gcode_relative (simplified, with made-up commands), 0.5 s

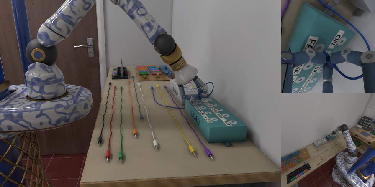R 666 -83 933, 60 0 -80, 80 0 60, 10, tips 0 -12 132, 11 6 132, -12 6 132. Base. Camera 366 -891 1215, 8 95 -31, 100 -8 0

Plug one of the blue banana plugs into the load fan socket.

G91 G1 X-7.9 Y0.7 Z0.7 A0.0 B14.1 C0.2 S0.0
M100 (thumb) 0.0 2.6 -2.5
M100 (index) 1.6 -1.4 1.2
M100 (middle) -1.9 -1.6 1.2
